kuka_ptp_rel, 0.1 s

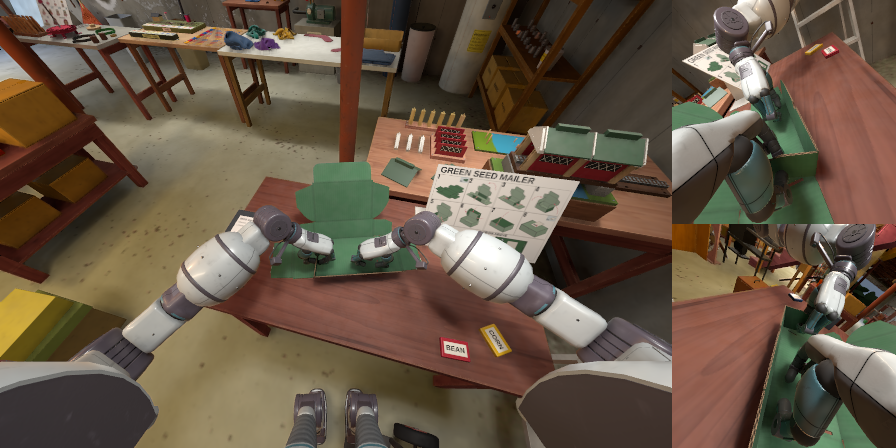R joints 31 47 -47 111 71 -60 -45, 473 -121 12, 1 1 -100, 10 99 1, 16, tips 24 33 133, 26 83 135, 9 55 93. L joints 26 35 -39 113 60 -71 -37, 475 57 32, -1 1 -100, -16 99 1, 0, tips 21 -40 133, 29 -59 132, 8 -56 77. Torso joints 553. Base. Head 0 54. Camera 122 0 743, 59 0 -81, 0 -100 0

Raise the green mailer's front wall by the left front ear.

R: PTP_REL {A1 0.17, A2 0.01, A3 -0.58, A4 0.16, A5 0.87, A6 -0.85, A7 -2.32}
R: GRIP(15.5)
